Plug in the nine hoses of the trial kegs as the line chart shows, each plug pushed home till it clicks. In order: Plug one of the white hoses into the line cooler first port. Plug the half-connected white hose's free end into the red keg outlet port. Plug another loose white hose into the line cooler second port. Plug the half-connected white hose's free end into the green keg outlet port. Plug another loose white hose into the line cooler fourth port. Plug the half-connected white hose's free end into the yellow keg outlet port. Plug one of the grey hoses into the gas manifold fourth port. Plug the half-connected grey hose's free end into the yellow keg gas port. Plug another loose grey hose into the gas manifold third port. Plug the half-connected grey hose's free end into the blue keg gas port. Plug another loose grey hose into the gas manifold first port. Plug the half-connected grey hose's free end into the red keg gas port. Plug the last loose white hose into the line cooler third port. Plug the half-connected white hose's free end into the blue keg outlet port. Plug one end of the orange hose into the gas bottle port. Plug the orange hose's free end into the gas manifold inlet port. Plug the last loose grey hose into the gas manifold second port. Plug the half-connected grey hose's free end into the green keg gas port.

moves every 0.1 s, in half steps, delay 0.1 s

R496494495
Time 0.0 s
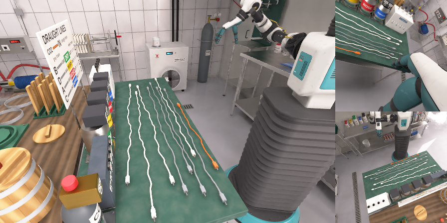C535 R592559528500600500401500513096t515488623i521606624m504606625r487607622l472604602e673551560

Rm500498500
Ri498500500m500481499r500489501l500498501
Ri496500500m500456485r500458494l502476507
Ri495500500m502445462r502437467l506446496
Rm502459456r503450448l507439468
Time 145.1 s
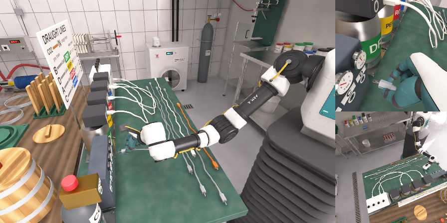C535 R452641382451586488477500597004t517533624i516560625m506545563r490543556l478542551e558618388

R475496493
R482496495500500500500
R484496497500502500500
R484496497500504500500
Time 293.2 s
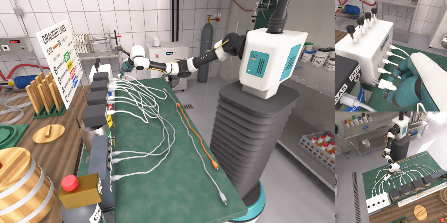C535 R422608520449585487475500597005t516533624i516561625m507545562r490544555l478542550e527599520

R504494501
hold
R504494501
hold
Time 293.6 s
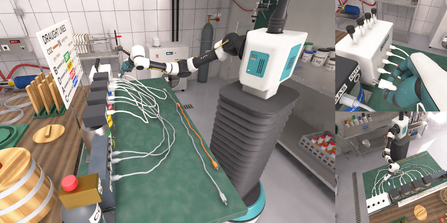C535 R422608520449585487475500597005t516533624i516561625m507545563r490544555l478542550e527599521

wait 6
R502496499
R493498498501502496500
R484502495502504493500
R472506490503504489500
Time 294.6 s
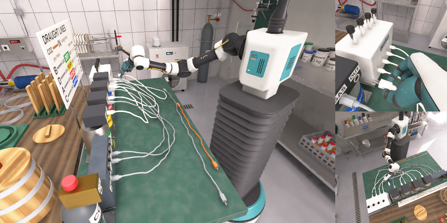C535 R422608521450585487475500597005t516533624i516561625m507545563r490544555l478542550e526599519

R465508488504504486500
R465504488503502489500t502518494i502483494l501500501
R472500490t502521492i503479492
R479496494502500499500t502520493i503481493
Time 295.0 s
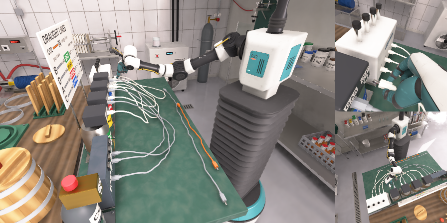C535 R415610518457590490478501597005t516533624i516561625m507545563r490544555l478542550e518596504

R486496496t502515495i503484495
R488496495501502502500
R487496494501506502500
R487494492501508502500
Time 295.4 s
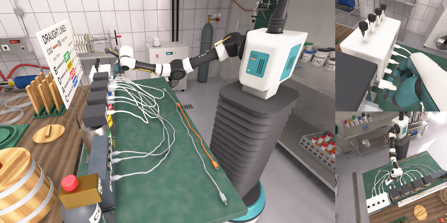C535 R411611518458590490478500598005t515533624i516561625m507545563r490544556l478542551e515592498

R487494492500508500500t504519494i503480492
R487496492500508500500t504522492i503477490
R484496490501508502500t506525490i504473488
R482496491499506503500t508529488i506471486
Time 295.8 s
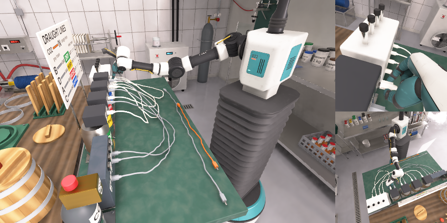C535 R408610517458590493484500599005t512534624i515561625m507545563r490544556l478542551e512587492

R482496489499504503500t510532486i507468484
R486498490t511533484i507467482
R489496491t508533484
R489496493499500503500
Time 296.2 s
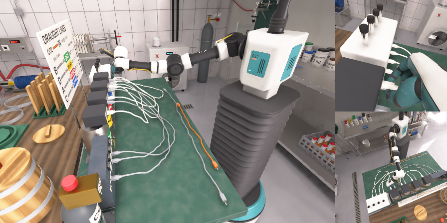C535 R407610516458590495488500599004t510535623i515561625m507545563r490544556l478542551e510582488

hold
hold
hold
R497498497501488502500
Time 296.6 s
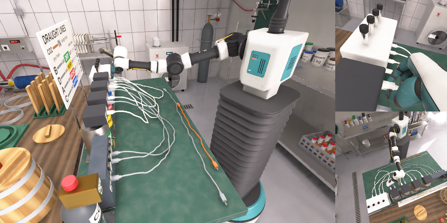C535 R407610516458590495489500599003t509535623i515561625m507545563r490544556l478542551e509580488

R503498501501478502500t508524490i505474488
R501498502499482503500t502509497i502490497
R500498500t498500500i500501500
Rt498498499i500504500
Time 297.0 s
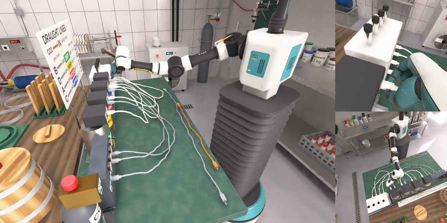C535 R407610517458590491480500598005t511534623i516561625m507545563r490544556l478542551e511586492

Rt499496500i500505500
Rt503493500i500507500m500498503r500498504l501498503
Rt505494501i500504500m500497505r500497506l500499503
Rm499499509r500498507l500499504
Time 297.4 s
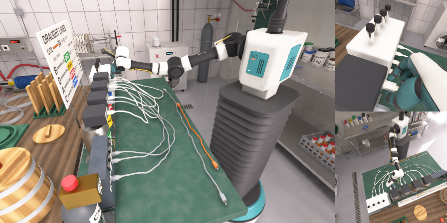C535 R406611516458590490479500598012t509529623i515567625m507545563r490543556l478542552e512586492

Rt503499501m499500506l500499502
R508488499m500500503r500499504l501498504
R513482500i499499500m500500502r500500502
R523468505t501500500m500500502r500500502l501499503
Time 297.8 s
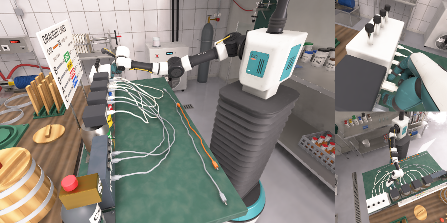C535 R407610516457590490479500598016t514526624i516569625m506543571r490541564l478540556e512587493

R534458508
R549450507m500501502r500500501
R562452503500496500500l500500501
R569460480500486500500
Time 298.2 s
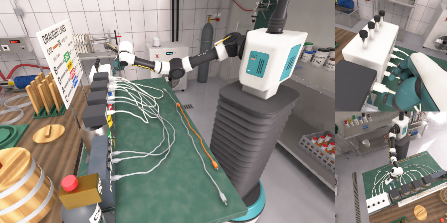C535 R413603518457590491479500598015t515526624i515568625m506543573r490540566l479539559e514591499

R571474454498476501500
R571492433498468501500
R570506423498464501500
R567518422496462499500
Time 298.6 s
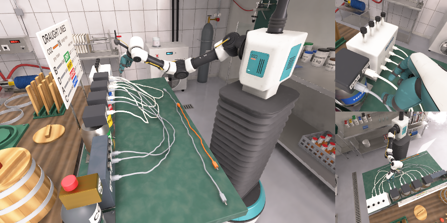C535 R427598510458589484465500594016t515526624i515568625m506543574r490540566l479539559e522598513

R565526422496462499500
R565536422496462499500
R563540423496462499500
R563542423496462501500
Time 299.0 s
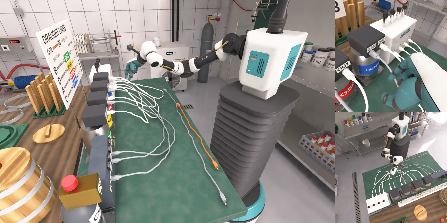C535 R440604494463589472442501581016t515526624i515568625m506543574r490540566l479539559e532601526

R561542423496464501500
R561542423496462501500
R561540421497462499500
R561542421498462501500
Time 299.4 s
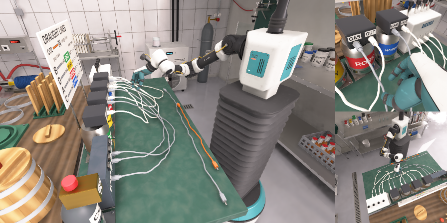C535 R454613478471588462422502563016t515526624i515568625m506543574r490540566l479539559e540605532

R561542421496464501500
R561542423496464501500
R560540424496464501500
R558540427498464501500
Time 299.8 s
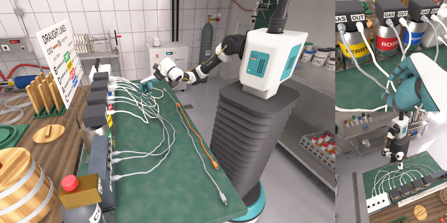C535 R467622462482587454409502541016t515526624i515568625m506543574r490540566l479539559e550618525

R554536432498468501500
R540526447498476501500
R527516466498484501500
R512506484
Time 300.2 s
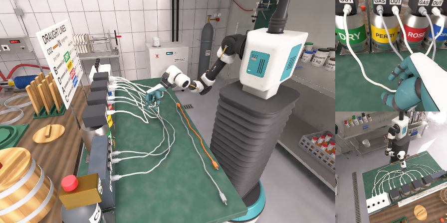C535 R478630449492586450402502519016t515526624i515568625m506543574r490540566l479539559e560628513

R504500494
hold
hold
hold
